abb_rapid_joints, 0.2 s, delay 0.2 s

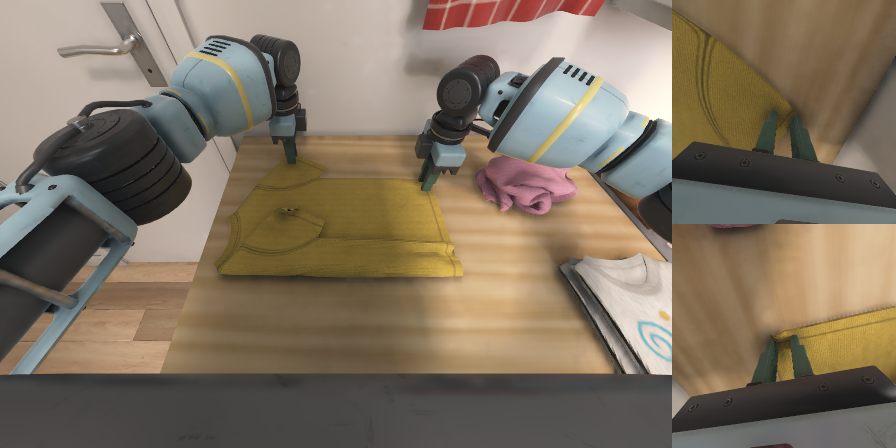R joints 116 33 -84 80 84 -91 -43, 606 -203 14, 1 1 -100, -100 0 -1, 19. L joints 118 1 -82 29 81 -90 -62, 696 110 14, 0 0 -100, 100 0 0, 19. Torso joints 317. Base. Head 0 55. Camera 213 0 406, 57 0 -82, 0 -100 0
T_ROB_R: MoveAbsJ [115.9,33.0,-83.5,80.1,83.8,-91.0,-43.2], vmax, fine, tool0;
T_ROB_R: g_MoveTo 18.9;
T_ROB_L: MoveAbsJ [118.4,0.8,-82.0,29.1,80.7,-89.8,-61.7], vmax, fine, tool0;
T_ROB_L: g_MoveTo 19.2;
Set_torso [316.9];
Set_base [0.0,0.0,0.0];
Set_head [0.0,55.1];

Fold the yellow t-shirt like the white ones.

T_ROB_R: MoveAbsJ [115.6,33.5,-83.6,81.1,83.6,-90.7,-42.7], vmax, fine, tool0;
T_ROB_R: g_MoveTo 11.1;
T_ROB_L: MoveAbsJ [118.0,1.5,-82.0,30.8,80.7,-90.1,-60.8], vmax, fine, tool0;
T_ROB_L: g_MoveTo 11.3;
Set_base [0.1,0.0,0.0];
